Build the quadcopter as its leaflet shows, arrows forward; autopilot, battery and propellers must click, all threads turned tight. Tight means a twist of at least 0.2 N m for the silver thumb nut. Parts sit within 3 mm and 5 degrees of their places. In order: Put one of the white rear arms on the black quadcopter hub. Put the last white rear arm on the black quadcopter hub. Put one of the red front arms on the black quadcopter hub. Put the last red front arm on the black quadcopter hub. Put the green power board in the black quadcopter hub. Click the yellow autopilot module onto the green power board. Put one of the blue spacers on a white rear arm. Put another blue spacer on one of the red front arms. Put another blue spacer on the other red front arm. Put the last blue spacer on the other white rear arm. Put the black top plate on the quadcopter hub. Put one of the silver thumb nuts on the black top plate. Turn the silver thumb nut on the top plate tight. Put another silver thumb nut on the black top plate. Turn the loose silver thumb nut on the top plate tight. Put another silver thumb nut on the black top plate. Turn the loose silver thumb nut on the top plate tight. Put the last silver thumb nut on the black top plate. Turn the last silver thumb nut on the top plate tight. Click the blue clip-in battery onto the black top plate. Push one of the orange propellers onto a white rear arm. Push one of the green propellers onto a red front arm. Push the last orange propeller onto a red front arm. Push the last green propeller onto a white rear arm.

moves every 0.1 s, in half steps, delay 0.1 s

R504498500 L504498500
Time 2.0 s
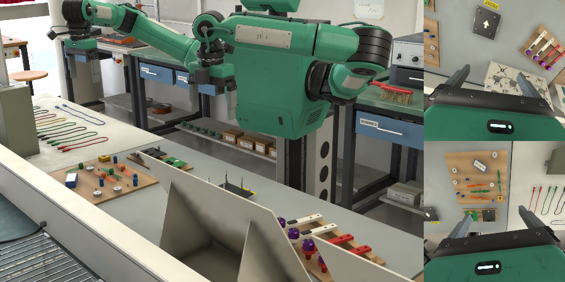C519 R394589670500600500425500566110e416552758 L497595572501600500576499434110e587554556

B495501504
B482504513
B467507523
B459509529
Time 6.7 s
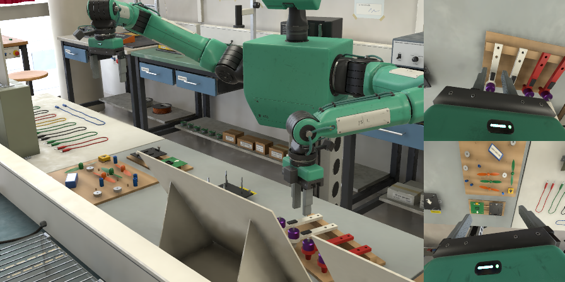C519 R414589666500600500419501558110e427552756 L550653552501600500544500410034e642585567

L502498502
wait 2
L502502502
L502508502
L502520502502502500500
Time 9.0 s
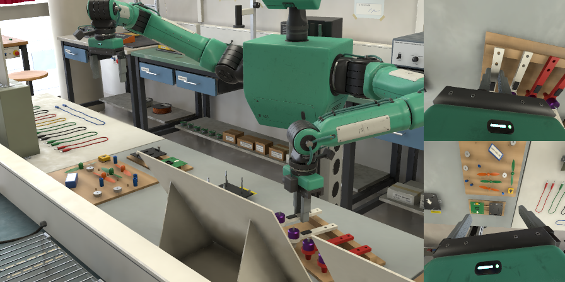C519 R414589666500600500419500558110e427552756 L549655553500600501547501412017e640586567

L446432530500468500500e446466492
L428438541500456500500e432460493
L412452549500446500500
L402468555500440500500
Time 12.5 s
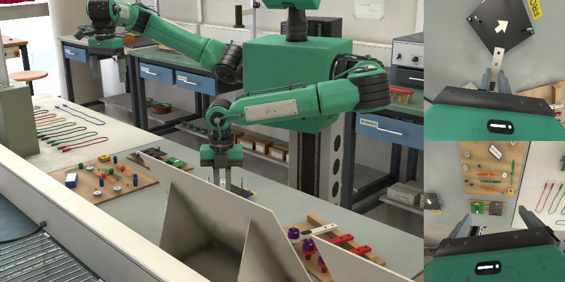C519 R414589666500600500419501558110e427552756 L501652579501600501600499492017e593580568

L504504500
L502504500
L502502500
hold
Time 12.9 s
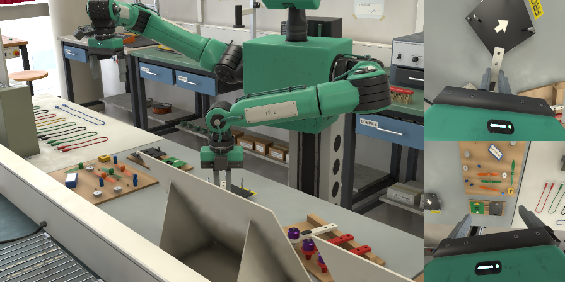C519 R414589666500600500419501558110e427552756 L501653579501600501600499492017e592581568

hold
L502500502
L502502502
L504508500
L504514500
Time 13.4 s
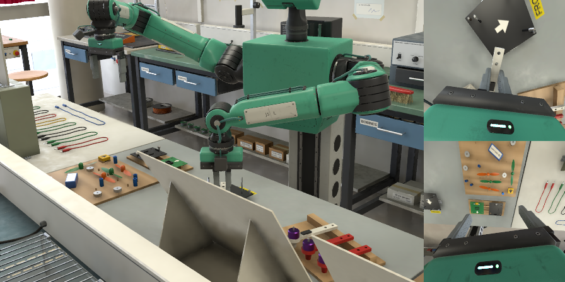C519 R414589666500600500419501558110e427552756 L501654579501600501600499492017e592582568

L502520500
L502526500
L504530502
L504530502e494514500
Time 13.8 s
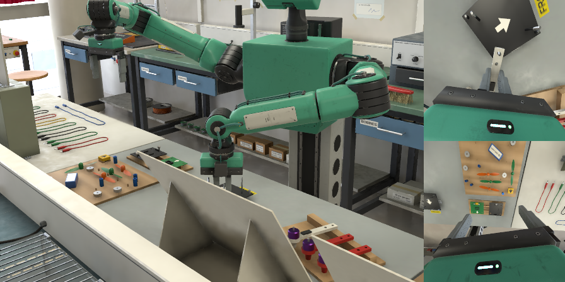C519 R414589666500600500419501558110e427552756 L502659579501600501600499492017e592585568

L502522500e490506502
L502516500e496510500
L502508500e496510500
L502504500
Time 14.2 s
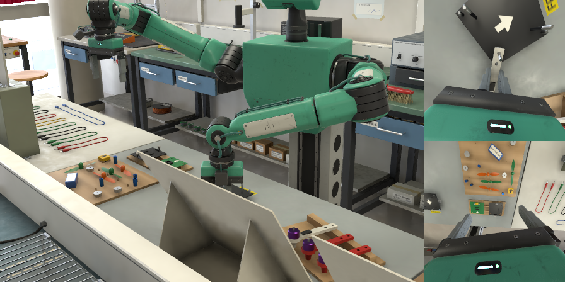C519 R414589666500600500419501558110e427552756 L502664579501600501600499492017e591586568

hold
hold
hold
L504498500500500500513
hold
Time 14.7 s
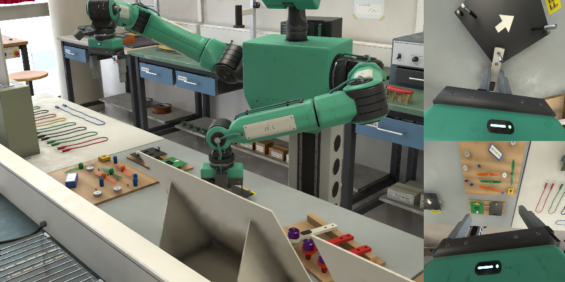C519 R414589666501600500419501558110e427552756 L501665579501600500600499492017e591587568

hold
hold
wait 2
L502494502
L502488502
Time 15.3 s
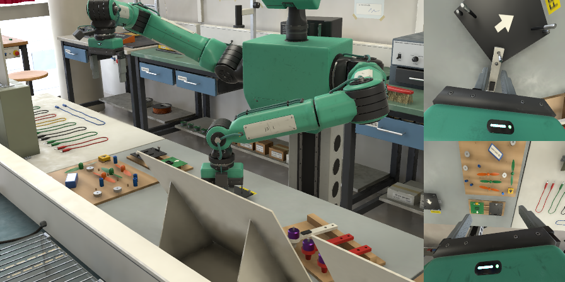C519 R414589666500600500419501558110e427552756 L502665579501600500600499492030e591587568

L506476498500502502500
L510462494500504502500
L522444488500510500500
L536434478498518500504
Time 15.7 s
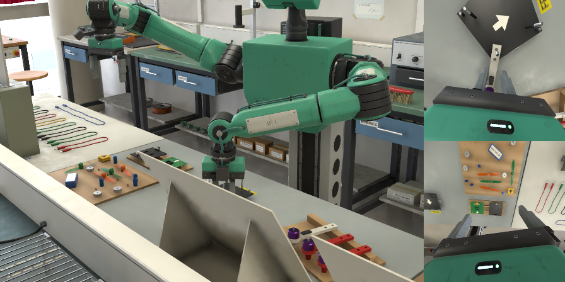C519 R414589666501600500419501558110e427552756 L504655577500600500599500486030e595583567

L556438462498528500500e556470494
L572444451500536500500e570476493
L585460441500542500500e582490493
L591476435500548500500e588500495
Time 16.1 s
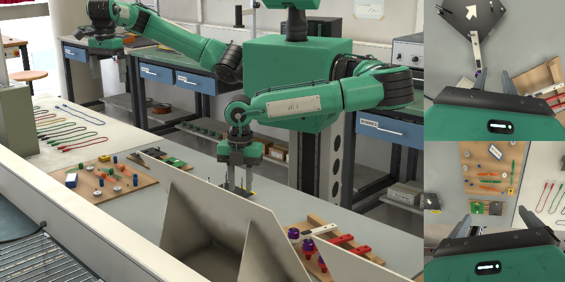C519 R414589666501600500419501558110e427552756 L518645567500600500593500463034e611578565

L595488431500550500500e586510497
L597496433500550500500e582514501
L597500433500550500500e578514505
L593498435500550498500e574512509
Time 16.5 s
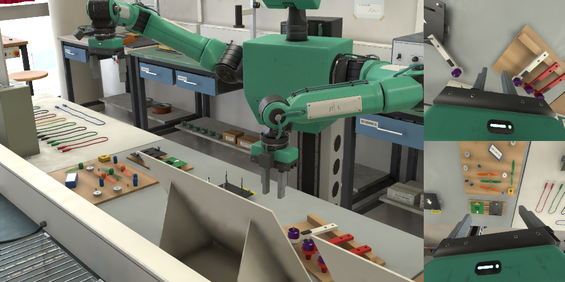C519 R414589666500600500419501558110e427552756 L541644550499600501569501427034e631580566

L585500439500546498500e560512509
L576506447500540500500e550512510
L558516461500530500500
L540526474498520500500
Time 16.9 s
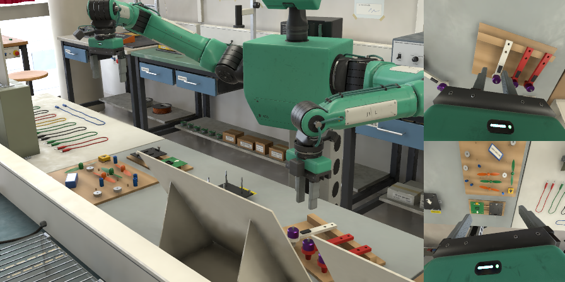C519 R414589666500600500419500558110e427552756 L555647540500600501547501412034e643583568

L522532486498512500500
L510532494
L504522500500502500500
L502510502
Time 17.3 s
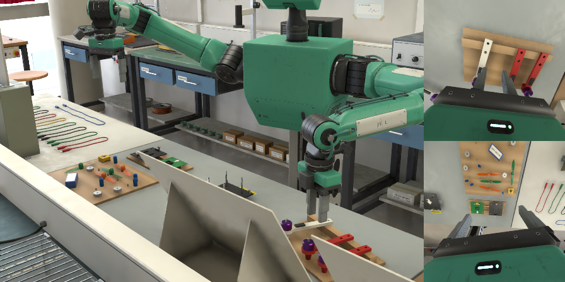C519 R414589666500600500419500558110e427552756 L557653538500600501543501410034e645586568

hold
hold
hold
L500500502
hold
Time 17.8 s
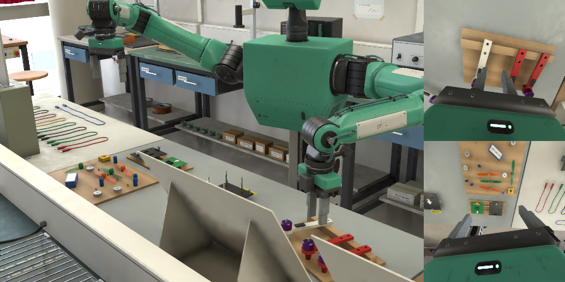C519 R414589666500600500419500558110e427552756 L557653538500600501543501410034e645586568

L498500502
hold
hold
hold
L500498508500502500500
